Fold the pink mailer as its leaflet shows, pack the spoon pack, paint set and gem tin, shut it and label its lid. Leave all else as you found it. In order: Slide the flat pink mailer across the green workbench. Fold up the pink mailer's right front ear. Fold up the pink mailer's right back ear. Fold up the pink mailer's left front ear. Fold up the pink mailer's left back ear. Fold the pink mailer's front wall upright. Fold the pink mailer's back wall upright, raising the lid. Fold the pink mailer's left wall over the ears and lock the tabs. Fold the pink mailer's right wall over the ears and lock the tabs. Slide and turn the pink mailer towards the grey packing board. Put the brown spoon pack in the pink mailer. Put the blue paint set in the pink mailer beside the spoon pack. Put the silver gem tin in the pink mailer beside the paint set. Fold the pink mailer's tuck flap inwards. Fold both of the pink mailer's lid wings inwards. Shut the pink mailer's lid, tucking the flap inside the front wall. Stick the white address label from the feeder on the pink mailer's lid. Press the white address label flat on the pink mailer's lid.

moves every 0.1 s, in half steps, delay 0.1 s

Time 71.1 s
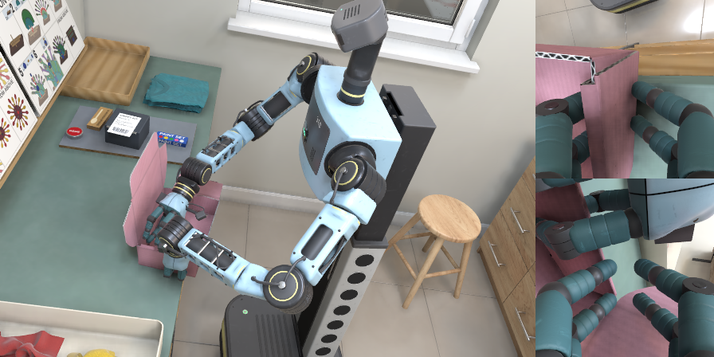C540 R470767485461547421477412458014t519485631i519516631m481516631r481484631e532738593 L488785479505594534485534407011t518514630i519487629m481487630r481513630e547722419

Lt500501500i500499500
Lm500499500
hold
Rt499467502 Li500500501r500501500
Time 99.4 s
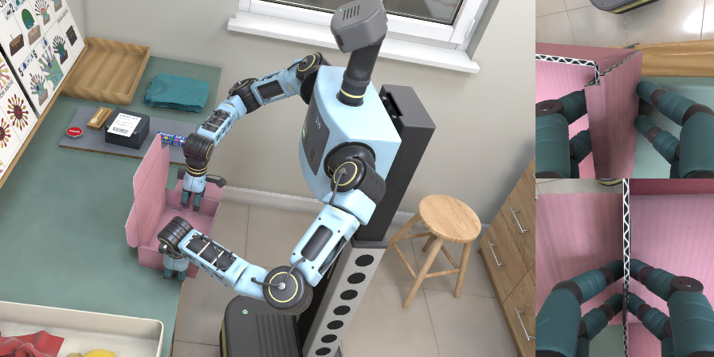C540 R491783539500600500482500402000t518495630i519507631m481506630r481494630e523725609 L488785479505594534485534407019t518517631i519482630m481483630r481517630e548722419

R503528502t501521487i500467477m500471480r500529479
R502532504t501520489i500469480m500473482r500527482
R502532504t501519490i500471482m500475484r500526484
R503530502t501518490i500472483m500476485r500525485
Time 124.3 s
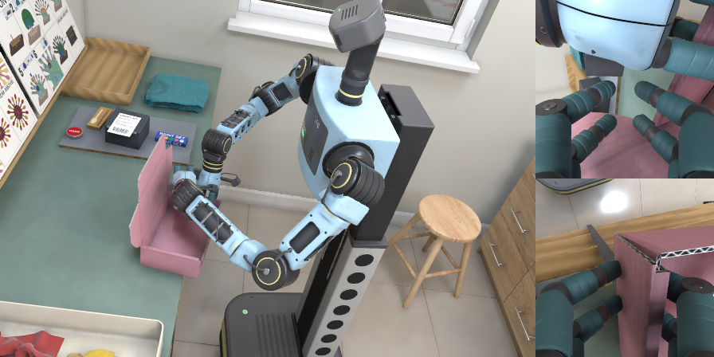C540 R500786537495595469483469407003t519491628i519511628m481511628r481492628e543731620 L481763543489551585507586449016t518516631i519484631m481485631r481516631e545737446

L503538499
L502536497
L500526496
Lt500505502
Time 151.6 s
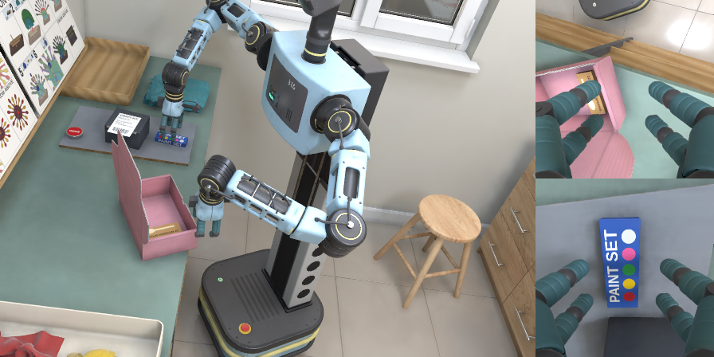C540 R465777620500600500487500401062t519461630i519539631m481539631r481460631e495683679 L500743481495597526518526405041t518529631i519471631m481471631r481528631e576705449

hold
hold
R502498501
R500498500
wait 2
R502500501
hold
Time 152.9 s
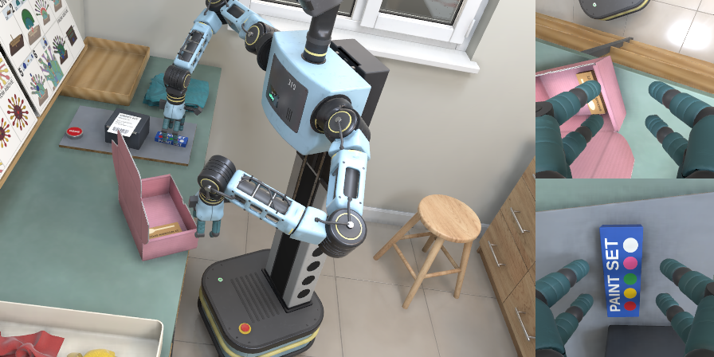C540 R467781620500600500488500401062t519461630i519539631m481539631r481460631e495684678 L500743481495597526518526405041t518529631i519471631m481471631r481528631e576705449

R504528500
R503514499
hold
Rt500507500i500494500m500494500r500506500
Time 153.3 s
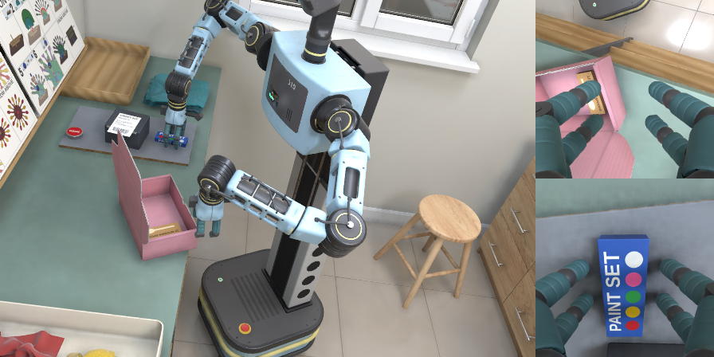C540 R467785621500600500488500401062t519461630i519539631m481539631r481460631e494687678 L500743481495597526518526405041t518529631i519471631m481471631r481528631e576705449

Rt500513500i500488500m500488500r500512500
Ri500488500m500488500r500512500
Rt500503500i500495500m500495500r500505500
Rt500513497i500479495m500479495r500521495
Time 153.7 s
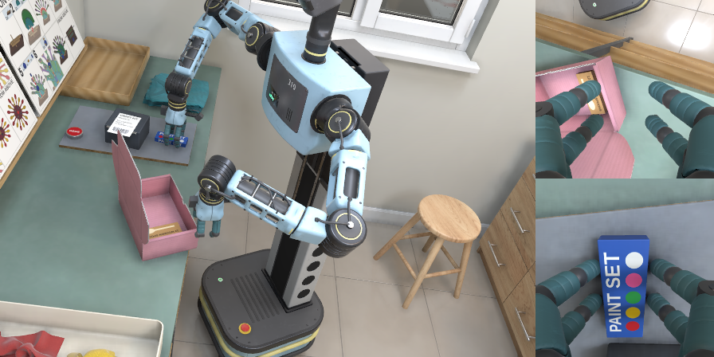C540 R467785621500600500488500401040t519472631i519528631m481528631r481471631e494687678 L500743481495597526518526405041t518529631i519471631m481471631r481528631e576705449

Rt500525491i500463484m500463484r500537484
Rt500531486i500456475m500456475r500544475
Rt500527489i500460479m500460479r500540480
R502496501t500523491i500464482m500464482r500535483
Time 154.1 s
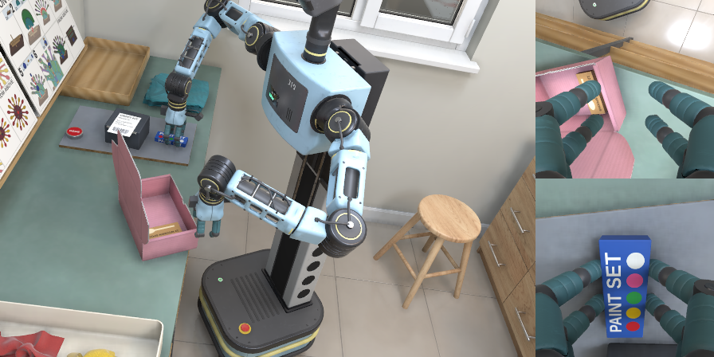C540 R467785621500600500488500401033t519476629i519525630m481525630r481475630e494687678 L500743481495597526518526405041t518529631i519471631m481471631r481528631e576705449

R502486501t500521493i500467485m500467485r500532486
R502474501t500520493i500469486m500469486r500530487
R503454499t500519494i500470488m500470488r500529489
R503440499t500518494i500471488m500471488r500528489
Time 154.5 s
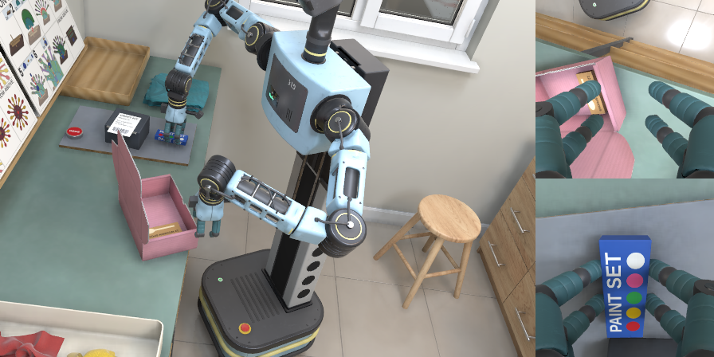C540 R468780621500600500488500401034t519475630i519525631m481525630r481475630e495684678 L500743481495597526518526405041t518529631i519471631m481471631r481528631e576705449

R503452499i500472489m500472489r500527490
R502474501t500517495
hold
hold
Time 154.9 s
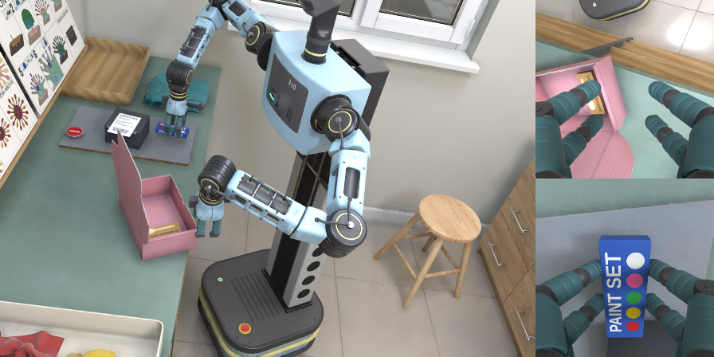C540 R468775621500600500488500401034t519475630i519525631m481525630r481475630e497680679 L500743481495597526518526405041t518529631i519471631m481471631r481528631e576705449

hold
R503460499t500517495i500473490m500474490r500526491
R500422496500498500500
R488402481500494500500
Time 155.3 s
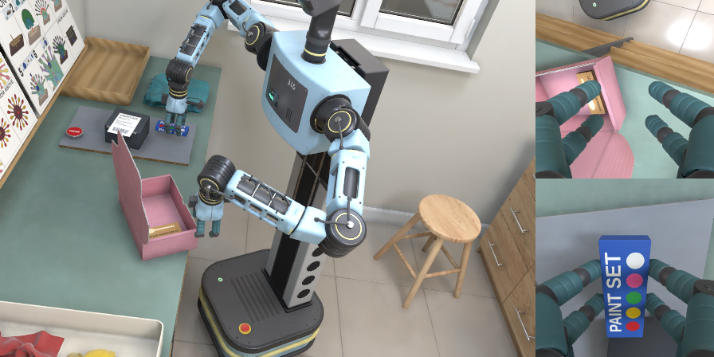C540 R467767620500600500488500401034t519475630i519525631m481525630r481475630e498676680 L500743481495597526518526405041t518529631i519471631m481471631r481528631e576705449

R475410460500486500500t500516495i500474490
R450440428500476500500r500525490
R430470399500466500500e424616447
R417490382500460500500e408632417
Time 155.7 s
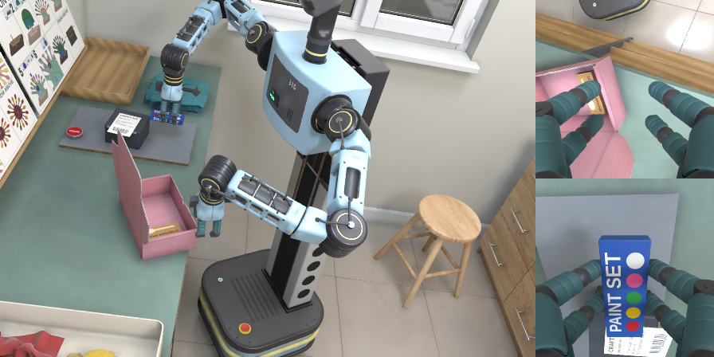C540 R457757607500600500504500400034t519475630i519525631m481525630r481475630e492685677 L500743481495597525518526405041t518529631i519471631m481471631r481528631e576705449

R416496372500458500500e406618392
R431498370500460500500
R454498367501462503500
R490498366500470504500
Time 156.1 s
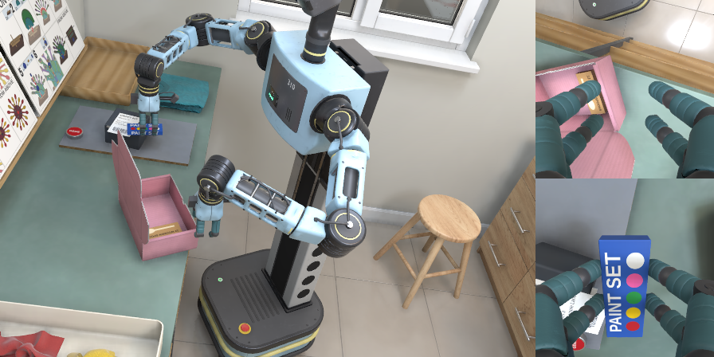C540 R446757587501600500525500403034t519475630i519525631m481525630r481475630e477703657 L500743481495597525518526405041t518529631i519471631m481471631r481528631e576705449

R524500363500480504500
R550500362499488502500
R562500362499490502500
R569500362499490502500
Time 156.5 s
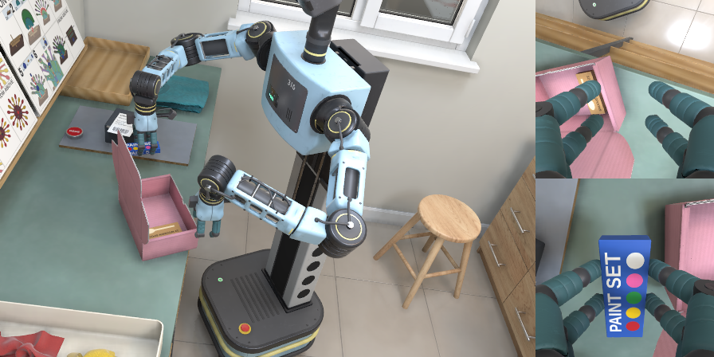C540 R452757563500600501535501406034t519475630i519525631m481525630r481475630e470711636 L500743481495597525518526405041t518529631i519471631m481471631r481528631e576705449

R571500363499490502500
R571500363497490501500
R568506368497490501500
R550532393497492501500
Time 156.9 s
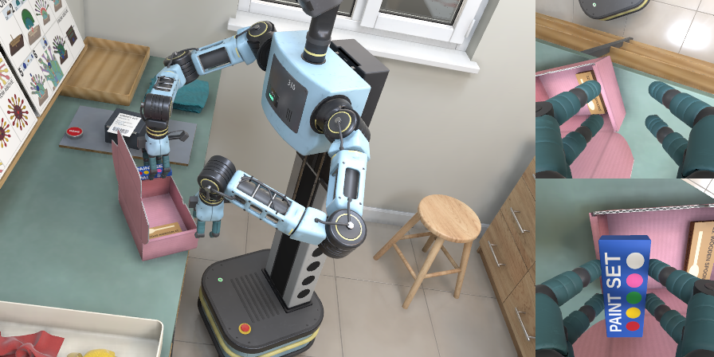C540 R465758535500600501542501409034t519475630i519525631m481525630r481475630e470714613 L500743481495597526518526405041t518529631i519471631m481471631r481528631e576705449

R527564423497494501500
R509592459
R497604482
R493602496
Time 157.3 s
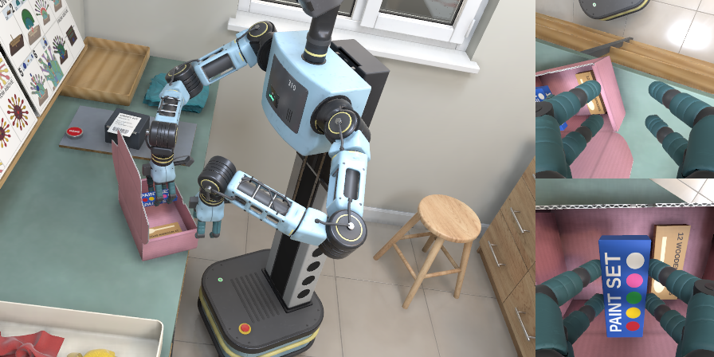C540 R467774526500600501543500410034t519475630i519525631m481525630r481475630e474718603 L500743481495597526518526405041t518529631i519471631m481471631r481528631e576705449

R493592500
R495572501
R498552503
R500530504499500502500
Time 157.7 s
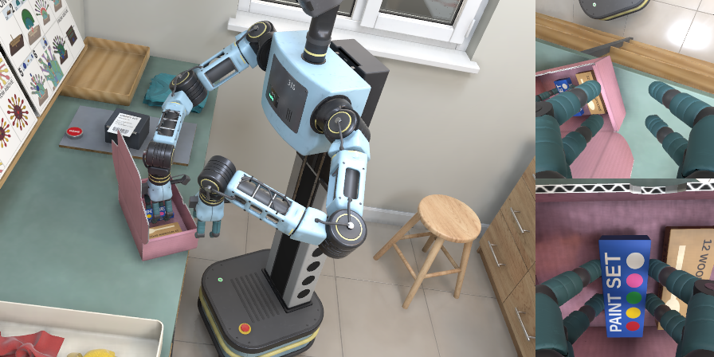C540 R466787526500600500543500410034t519475630i519525631m481525630r481475630e478722601 L501743481495597526518526405041t518529631i519471631m481471631r481528631e576705449

hold
hold
R500500504
hold
hold
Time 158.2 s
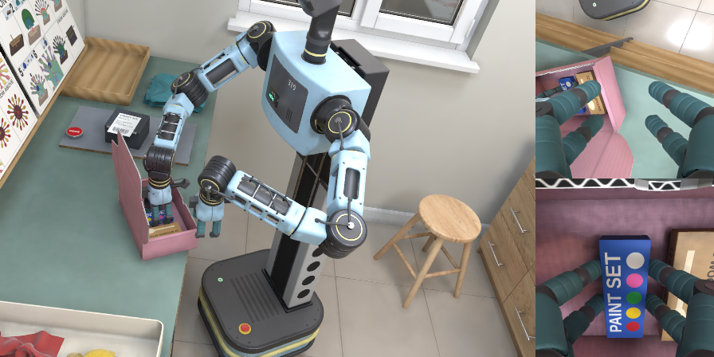C540 R466788526500600500544500410034t519475630i519525631m481525630r481475630e478722602 L501743481495597526518526405041t518529631i519471631m481471631r481528631e576705449

hold
R500500504
R501500505
R501500505
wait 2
Rt500512497i500480493m500480493r500520494
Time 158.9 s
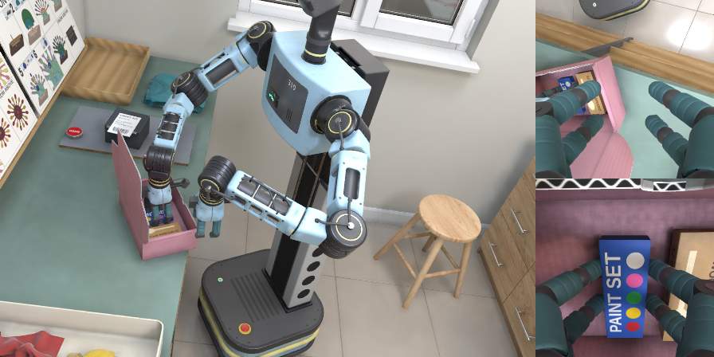C540 R466788527500600500544500410035t519475630i519526631m481526630r481474630e478722602 L501743481495597526518526405041t518529631i519471631m481471631r481528631e576705449

Rt500504499i500493498m500493498r500507498
Rt500499500i500501500m500501500r500499500
Rt500497500i500503500m500503500r500497500
Rt500495500i500504500m500504500r500495500
R501500503t500493500i500506500m500507500r500493500
Rt500495501
Rm500504501r500497501
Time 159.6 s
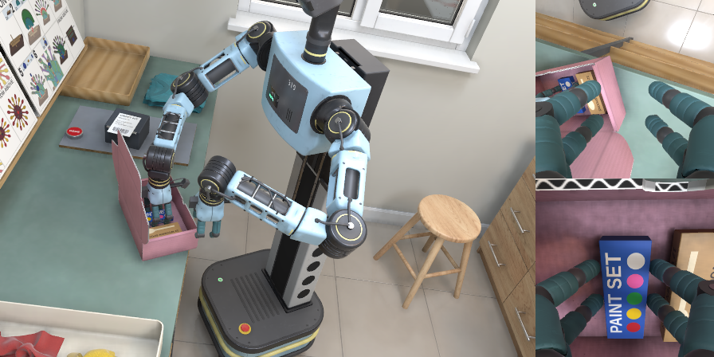C540 R466788527500600500544500410048t519468630i519532631m481532630r481468630e478722602 L500743481495597526518526405041t518529631i519471631m481471631r481528631e576705449

R501494503
R501474503e490488501
R501448503e484480504
R503414502
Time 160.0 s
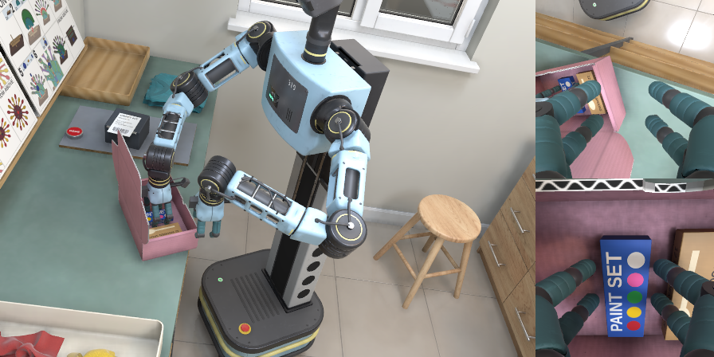C540 R466784527500600500543500410050t519467631i519533631m481534631r481467631e477721603 L500743481495597526518526405041t518529631i519471631m481471631r481528631e576705449

R507386504
R509370505
R504372512500502500500t500494500i500506501m500505500r500494500
R483408548500512504500t500486500i500514501m500513500r500486500
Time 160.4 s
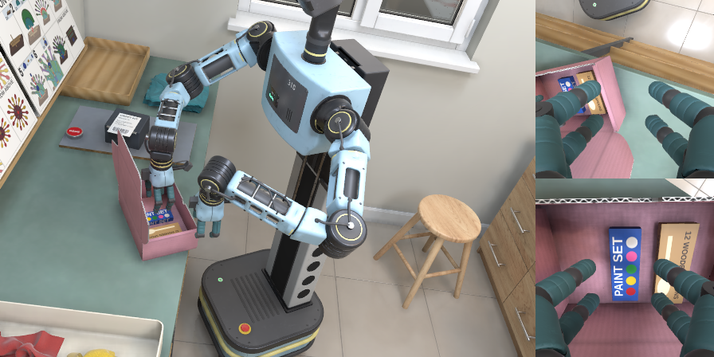C540 R467763527499600499543500410052t519466631i519534631m481535631r481466631e472715604 L501743481495597526518526405041t518529631i519471631m481471631r481528631e576705449

R460452590498522511500i500513500
R442484624499530513500
R435496636498534515500
R433498639497536517500
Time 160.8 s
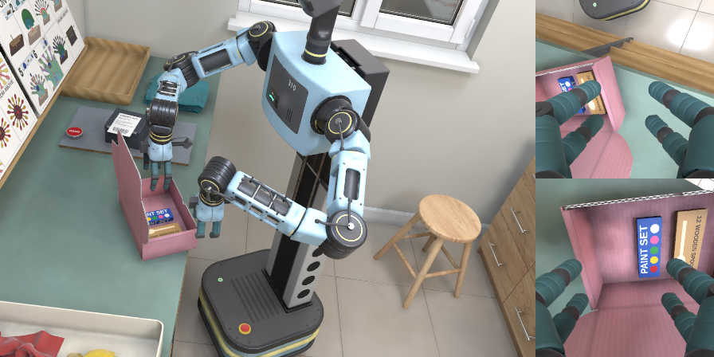C540 R460757543493600498531501405077t519453631i519546631m481546631r481454631e470714622 L500743481495596526518526405041t518529631i519471631m481471631r481528631e576705449

R433496639497536517500
R433496639499536518500e518468625
R430496635499536518500
R419498624502542520500
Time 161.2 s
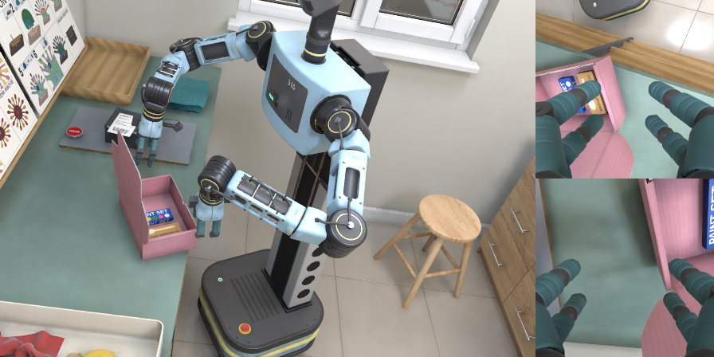C540 R447756567482598499509500400078t519453631i519547631m481547631r481453631e473709645 L500743481495597526518526405041t518529631i519471631m481471631r481528631e576705449

R406496609503548523500
R390496590508558526500
R376498575511564528500
R369498563512568531500
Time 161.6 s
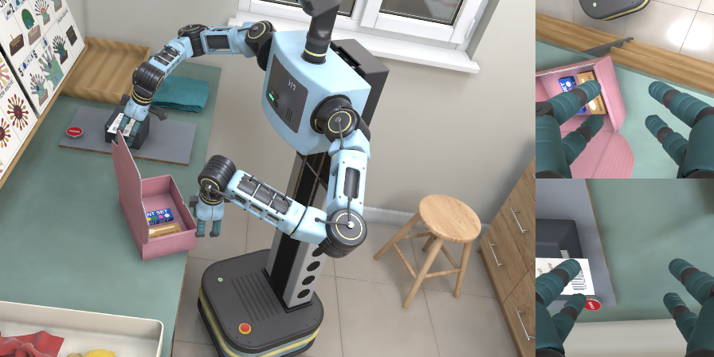C540 R426756588468594511473502404078t519453631i519547631m481547631r481453631e475706652 L500743481495597526518526405041t518529631i519471631m481471631r481528631e576705449

R369502559512568531500
R383510556511558528500
R404522552508546521500
R424534545505528515500
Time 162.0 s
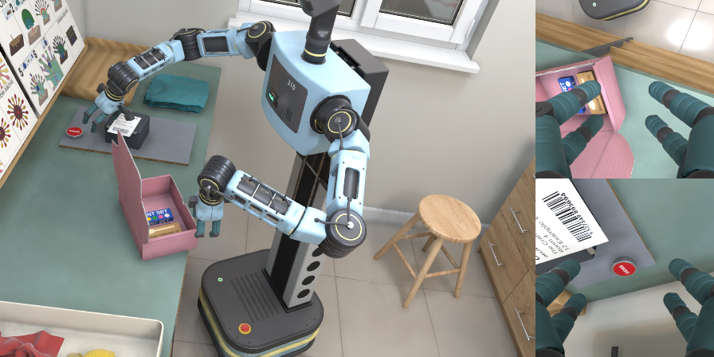C540 R404758599462587530439501421078t519453631i519547631m481547631r481453631e471707643 L500743481495597526518526405041t518529631i519471631m481471631r481528631e576705449

R439544543
R448554541
R453560539
R458558535
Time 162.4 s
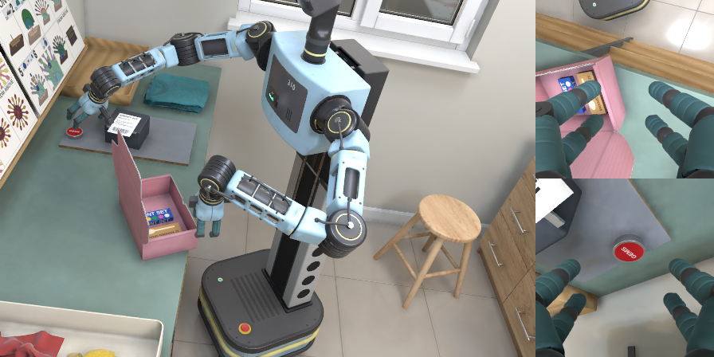C540 R393767606462586534434500424078t519453631i519547631m481547631r481453631e471709639 L500743481495597525518526405041t518529631i519471631m481471631r481528631e576705449

R466552529
R480532518
R493516508
hold
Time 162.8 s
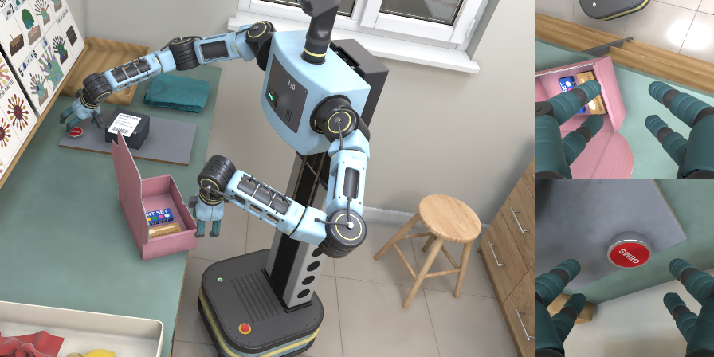C540 R388773610461586534435500424078t519453631i519547631m481547631r481453631e471711637 L500743481495597526518526405041t518529631i519471631m481471631r481528631e576705449

hold
R503498499
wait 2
R503498499
R502498497
